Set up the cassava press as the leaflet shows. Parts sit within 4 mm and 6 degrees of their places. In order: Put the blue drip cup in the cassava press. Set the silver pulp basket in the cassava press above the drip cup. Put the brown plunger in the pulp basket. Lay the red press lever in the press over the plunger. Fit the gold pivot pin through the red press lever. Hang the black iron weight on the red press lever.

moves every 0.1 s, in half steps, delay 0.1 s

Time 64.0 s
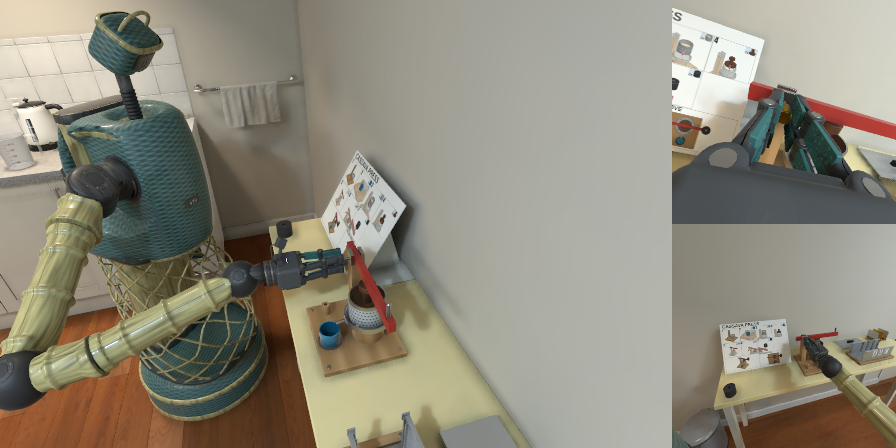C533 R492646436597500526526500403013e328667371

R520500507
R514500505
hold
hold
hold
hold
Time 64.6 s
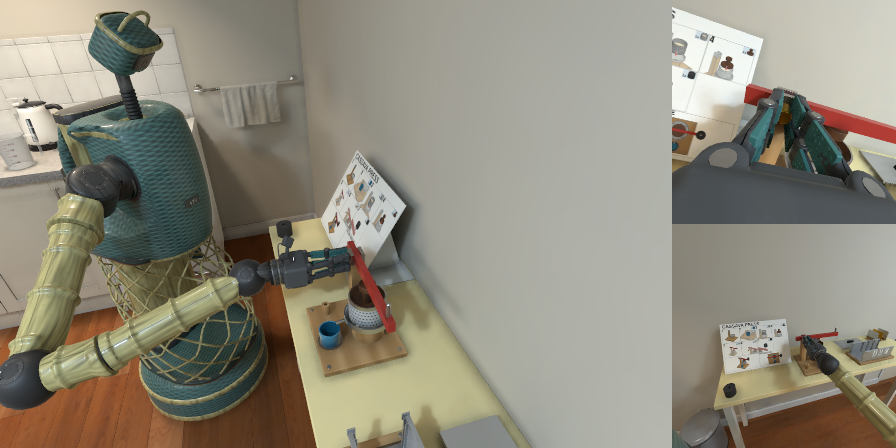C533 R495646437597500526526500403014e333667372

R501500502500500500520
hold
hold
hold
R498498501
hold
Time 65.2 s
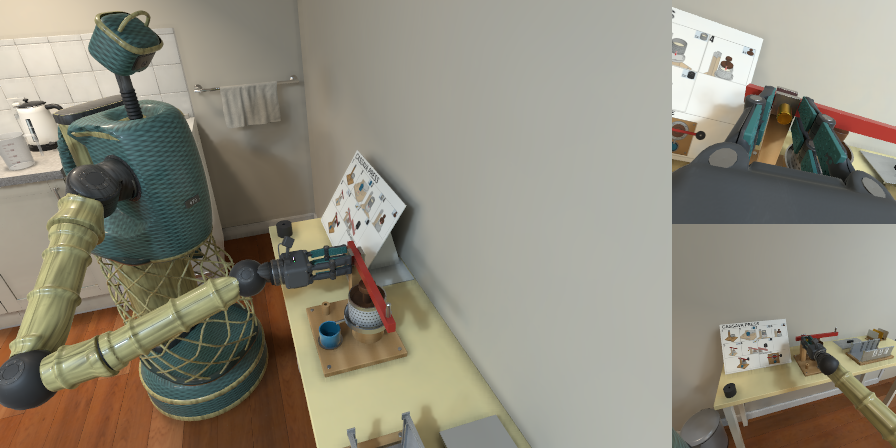C533 R496646437597500526526500403034e333668372

hold
hold
R479500496
R457500492
R440500500498500504500
R436506518497498510500
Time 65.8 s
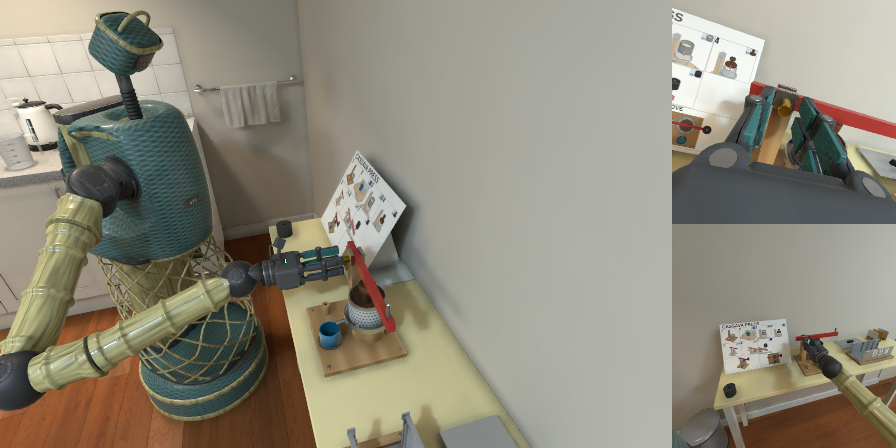C533 R489646436597501526526500403034e328667371

R445512551495498516500
R457516579494498525508
R462520596492498529500e533468491
R461520599490498530511e549476496
R458520598489496533500e563480501
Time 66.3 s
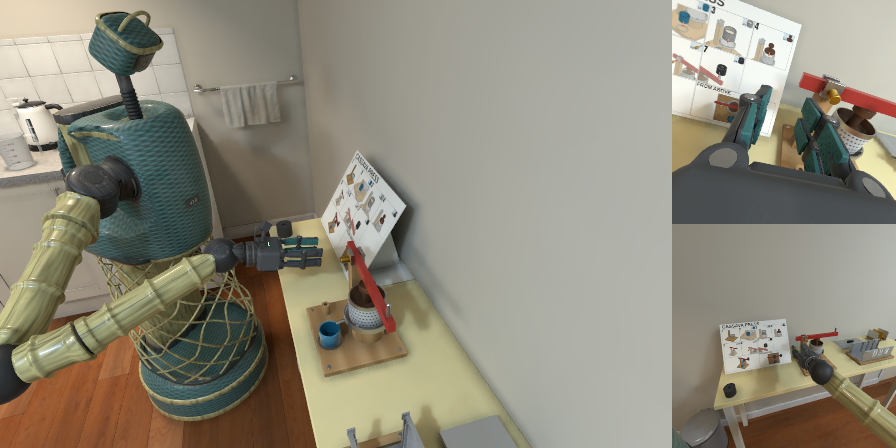C533 R475650454594521526527499404045e325658368

R460520600489496533508
R461520599491498532500
R461518599491498532507
R460518600491496532500e609488526
R460520600489496533508e619488533
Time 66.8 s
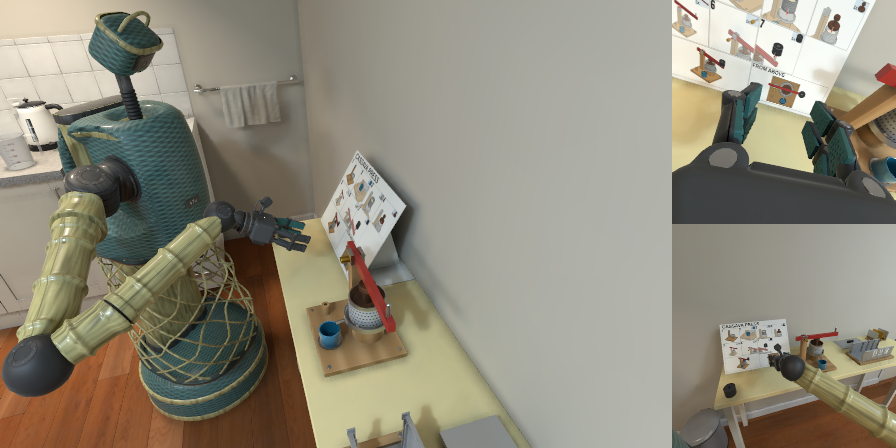C533 R464656481583550525529499404064e346654370

R461520599489498533500e628484542
R461518599491498532507e630482550
R460518600491496532500e631484565
R460518600491496532500e631484575
R460520600491498532500e629484586
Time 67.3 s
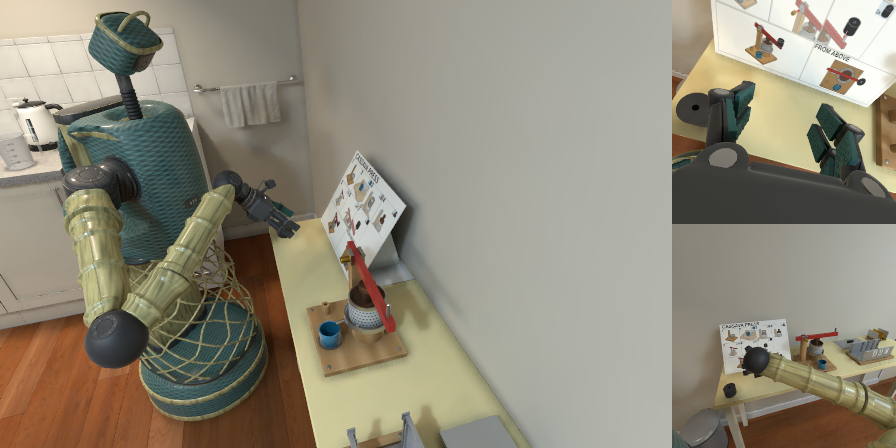C533 R452661508564574521532499405080e380651382

R460520600491498532500e623484591
R462516593492498529500e609486593
R465516583492498526500e593490591
R472512566493498520500e569496573
R481508544495498514500
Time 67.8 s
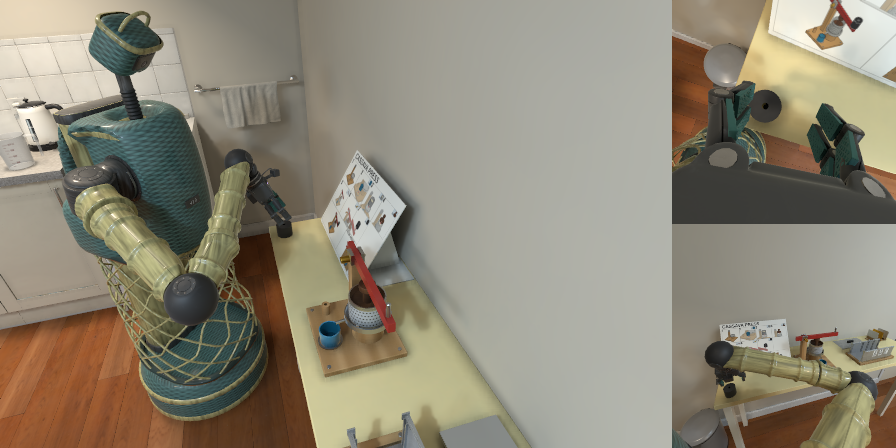C533 R442666533542589514533499406080e412647406

R490504523
hold
R500500500501500502500
hold
hold
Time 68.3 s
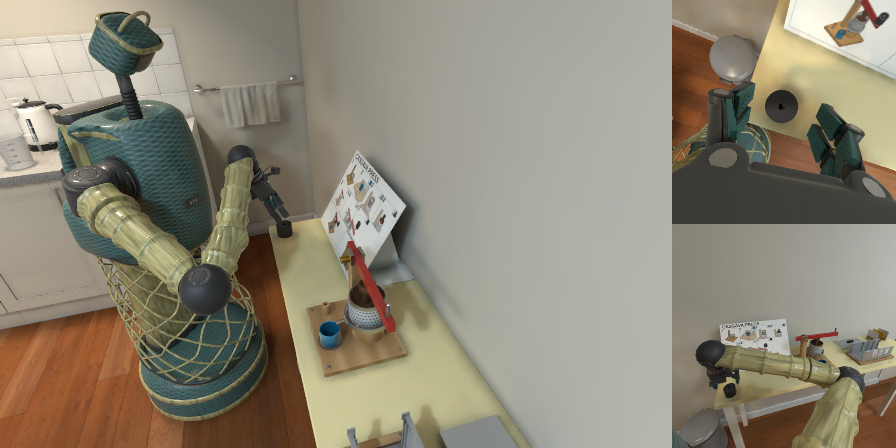C533 R440667537538592514534500406080e418647413

R504512502
R510528503
R516544505
R518552507e491536502
R516550505
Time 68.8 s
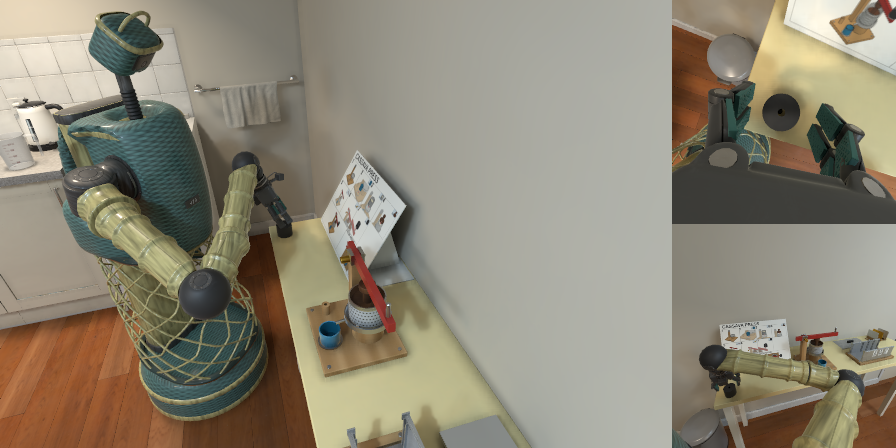C533 R443675538538592514534500406080e417650413

R514544505
R511534504
R505526504
R504512502
hold
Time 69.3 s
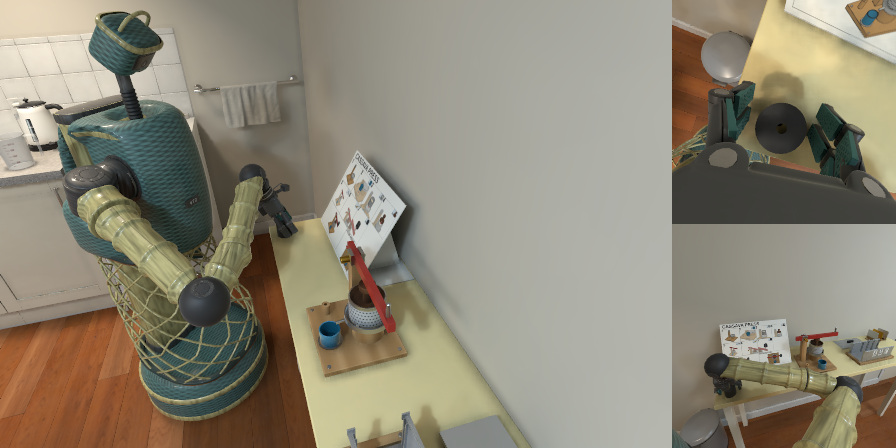C533 R446685539538592514534500406080e415656414

hold
hold
R500500500500500500460
R500500500500500500460
R500500500500500500460
R500500500500500500475
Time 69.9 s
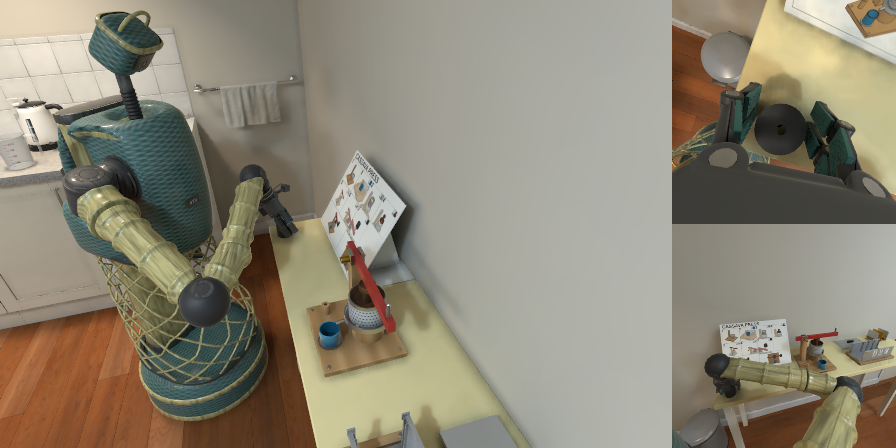C533 R446685539538592514534500406055e415657414

hold
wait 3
R500478500
R500454497e508478501
R507432482e503464490
R514420465e492454473
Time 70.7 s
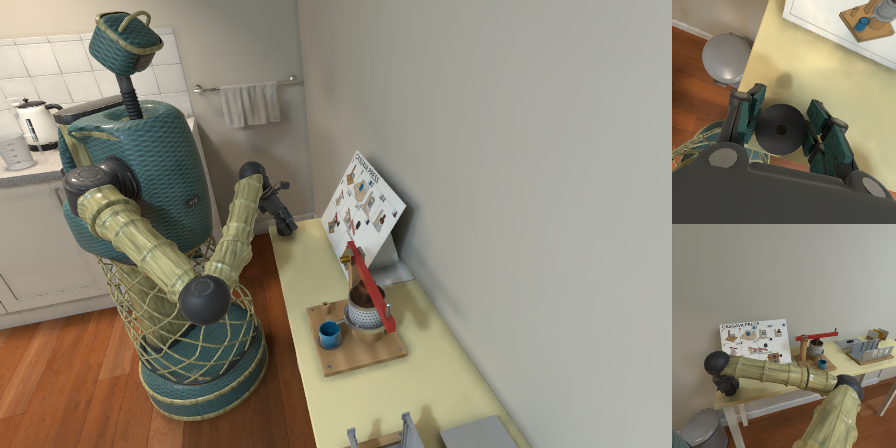C533 R446680538538592514534500406055e416654414

R523428438500502500500e473458453
R532446419500504500500
R536454408500504500500
R538454407500504500500
R536458408500504500500e441478444
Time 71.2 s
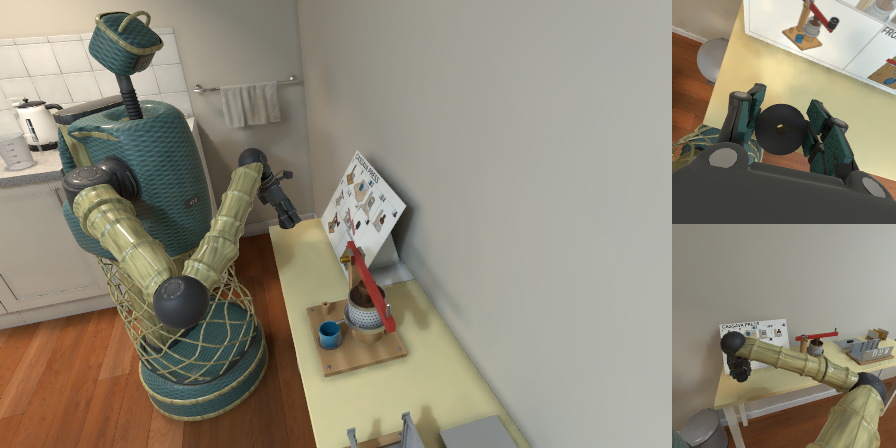C533 R453664521538592513532501405055e406644400

R536458408499504498500e443482450
R536460408499504498500e444480452
R538460407e446478458
R538462407500504500500e449480461
R537464405e448480464
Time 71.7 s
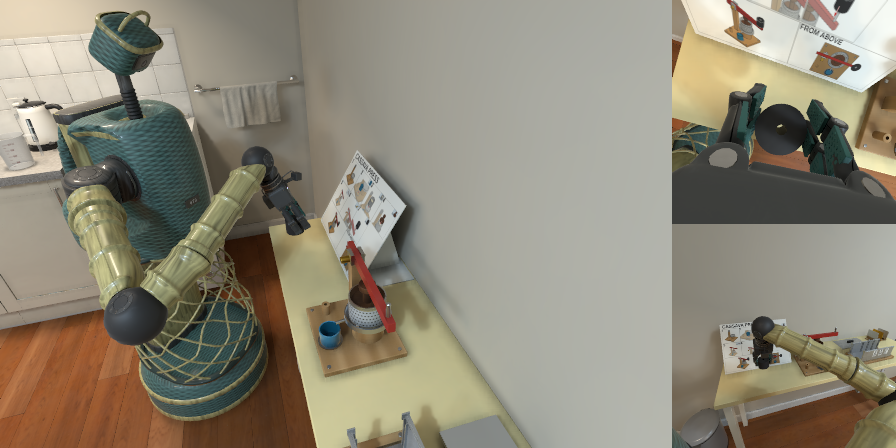C533 R463653495539591512530501404055e390639386

R535466407498504501500e455484469
R537466405497504500500
R537470405499504498500
R537468405500504500500
R537468405500504500500e471490484
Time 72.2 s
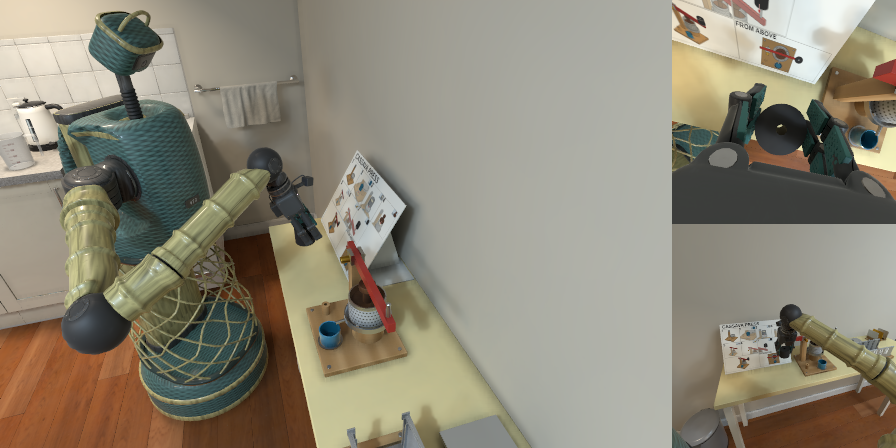C533 R474645468539591511526500403055e377634377

R540470406e476496488
R538470407497504500500
R537468405
R538468407500502500500
R538468407500502500500e491488494
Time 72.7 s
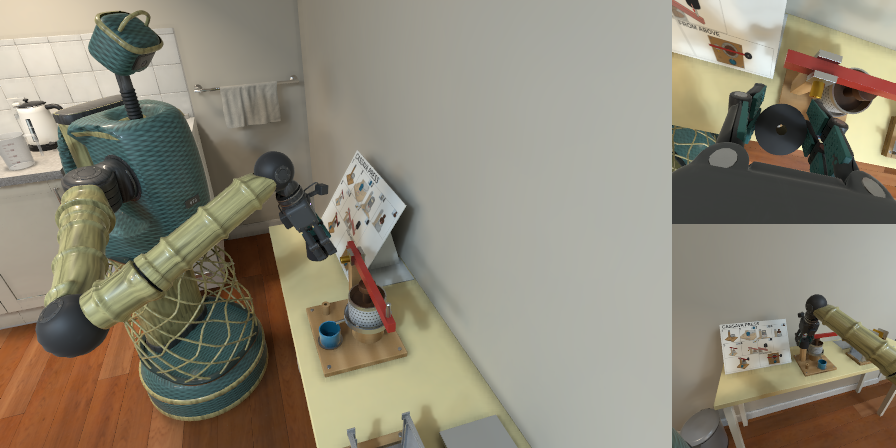C533 R485638441539592510523500403055e370631374

R538468407e499488498
R538468407499504498500e503486500
R539468409e507486502
R539468409
R539468409497502500500
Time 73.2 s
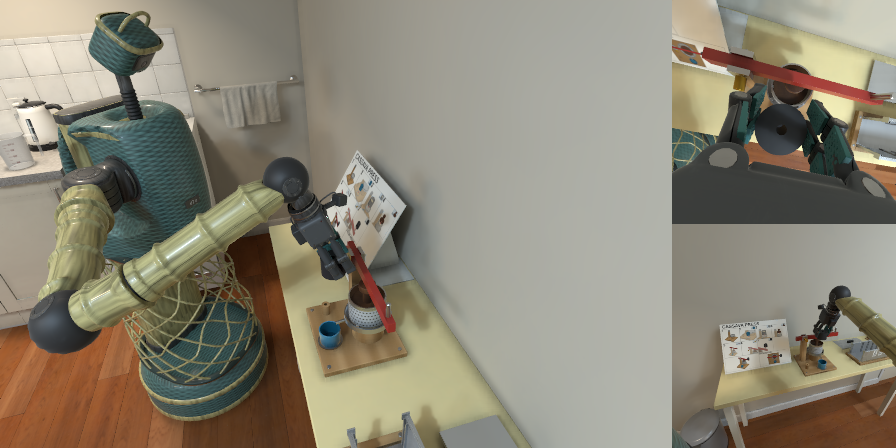C533 R495630415539591510521501402055e369628373

R537468410
R537470415
R533470423
R526476441500504500500e523490510
R516480461e519494508
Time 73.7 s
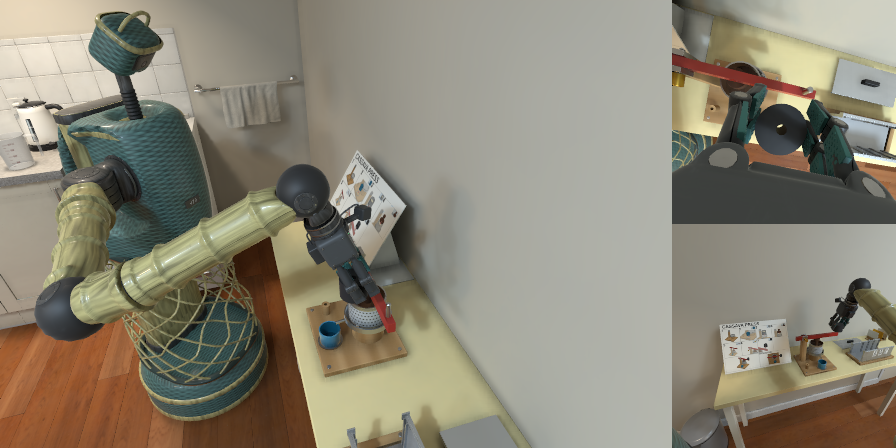C533 R506623390539591509521501402055e374621375

R508488484497500500500e509492506
R502490499497500500500
hold
hold
hold
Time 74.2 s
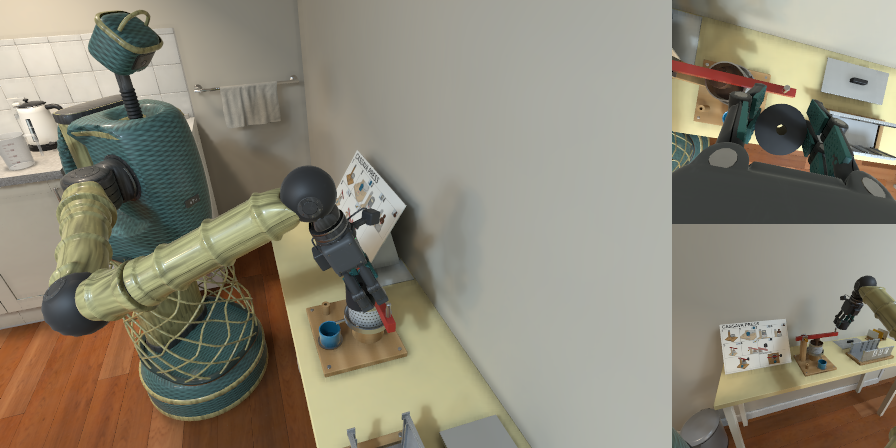C533 R508621384540591508519500402055e377620377

hold
R499494506
hold
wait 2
R516498505
R533502508
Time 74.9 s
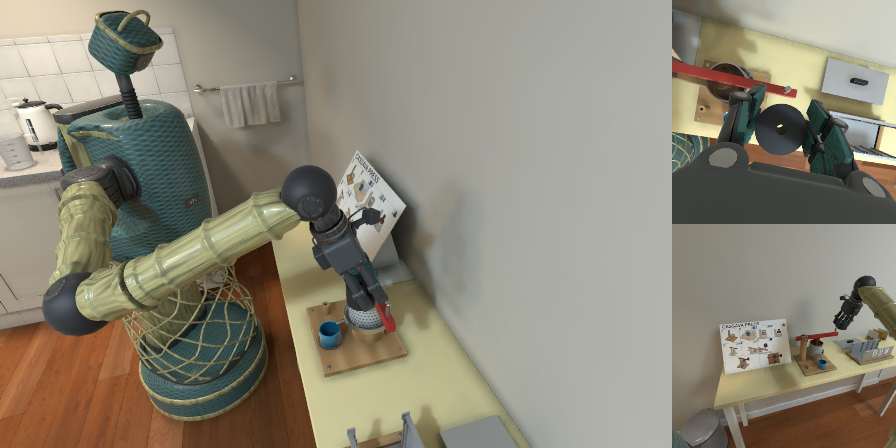C533 R508621384540591508520500402055e377620377

R544508512
R544508509500502500500
R539504509
R530502507
R516504505
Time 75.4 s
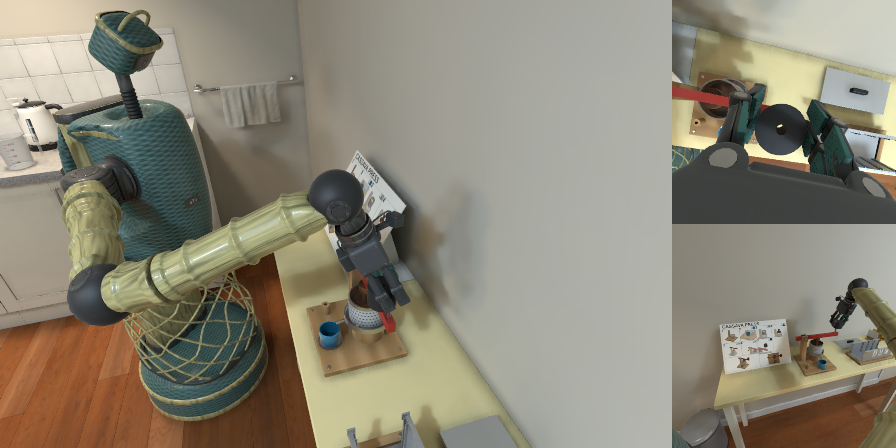C533 R520624386540591509519501402055e386619382

R504510502
R498514501
R498518501
R500520503
R500520503
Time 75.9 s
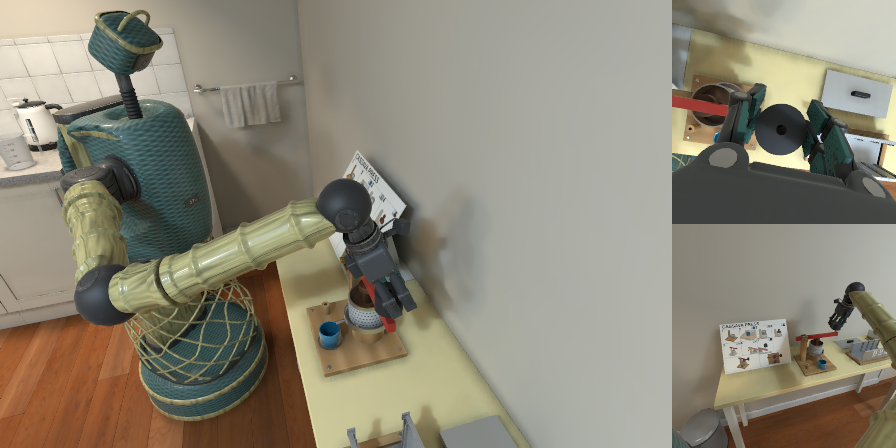C533 R522629386540591508519501402055e387621383

R497520502
R497518502
R498508501e500510500
R500500503e501506502
R500500503498500501500e504502502
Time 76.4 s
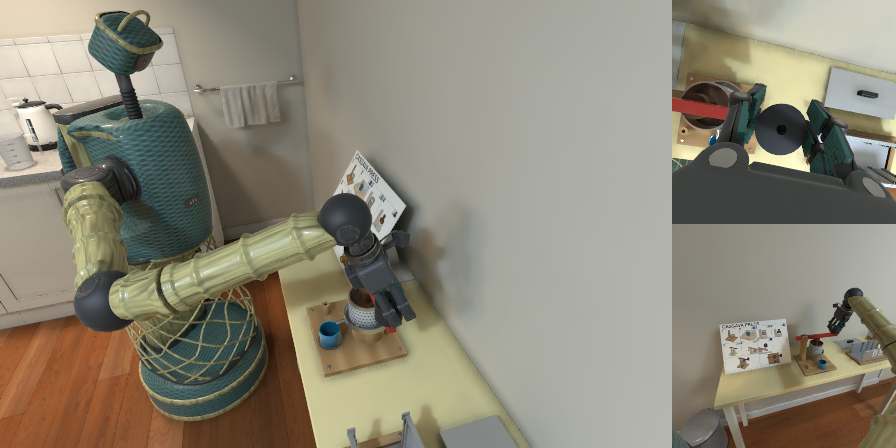C533 R522635386540591509519501402056e386624382

hold
R500504503500500500518
hold
hold
hold
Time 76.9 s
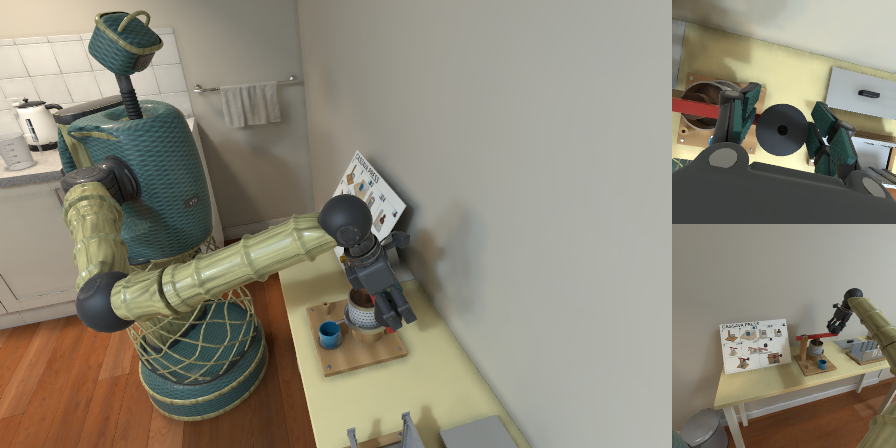C533 R522636387540591509519501402074e387625382

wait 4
R500498500
hold
R500500500
R500500500
hold
R498496501
R492480499
R480464497500500500503
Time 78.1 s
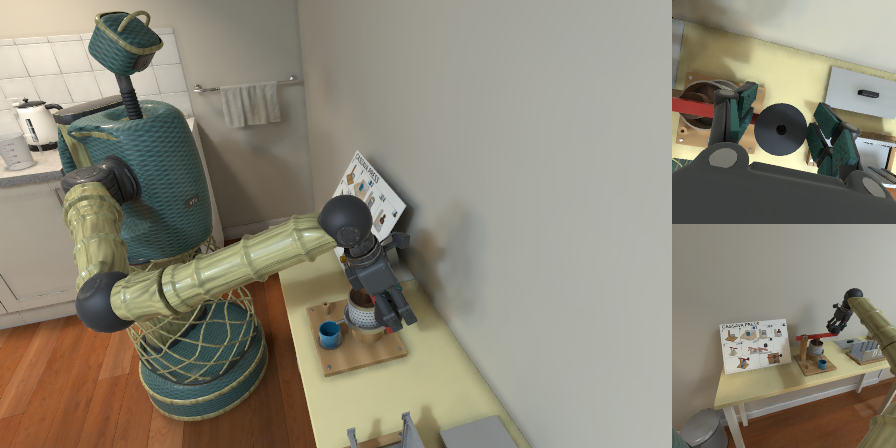C533 R522635386540591508519501402074e386625382

R466446495
R456438491500500500509
R439442488
R424454485500500500510
R420466483
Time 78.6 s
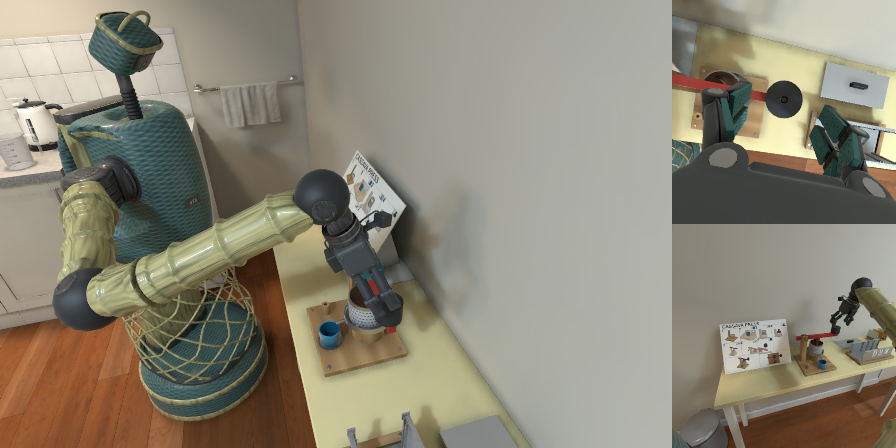C533 R511622384540591508519501402086e379619378

R425474483501500502506
R442482489
R460488493e474512489
R480494497e489510496
Re497504500
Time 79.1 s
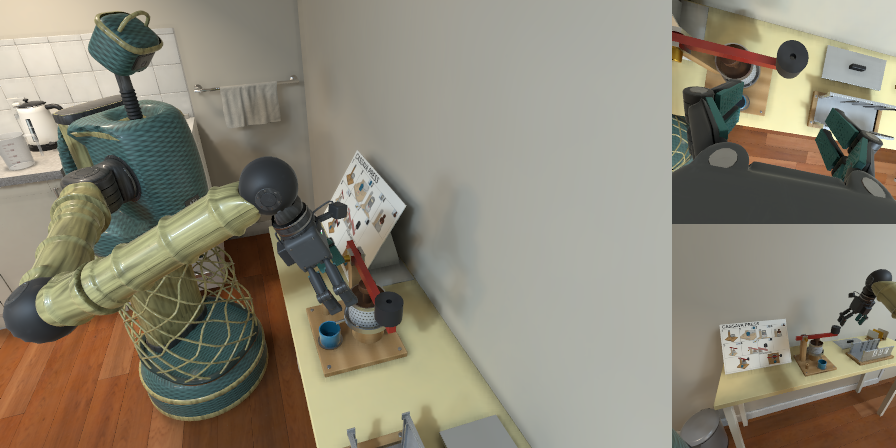C533 R493615380540591508518501402100e364619371

hold
hold
hold
hold
hold
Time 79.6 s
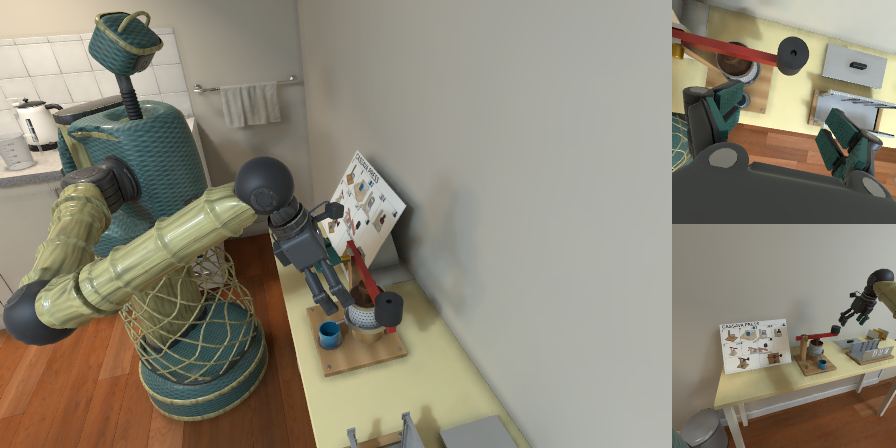C533 R493615380540591508518501402100e364619371

hold
hold
hold
hold
hold
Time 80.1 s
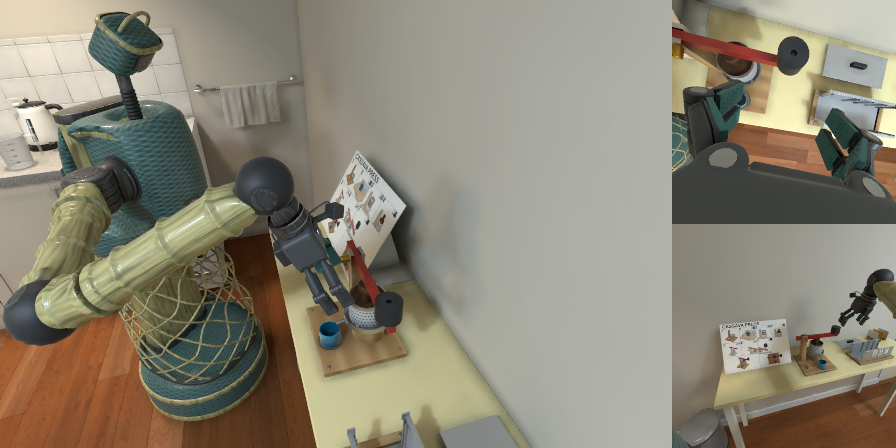C533 R493615380540591508519501402100e364619371

hold
hold
hold
hold
hold
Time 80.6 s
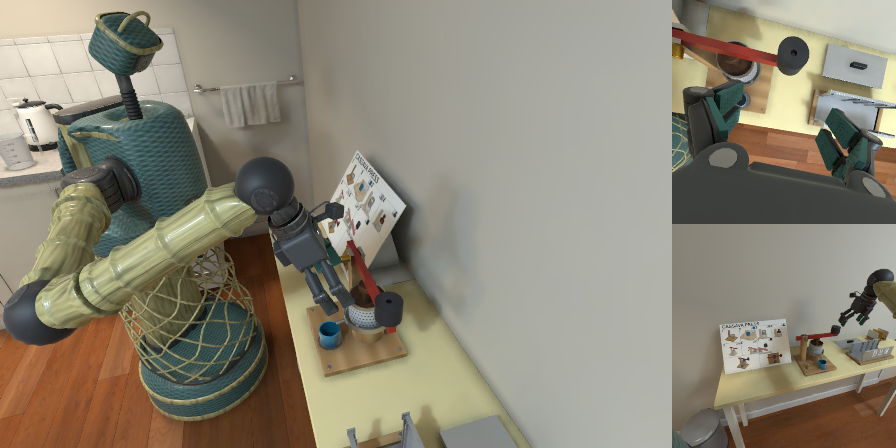C533 R493615380540591508519501402100e364619371

done
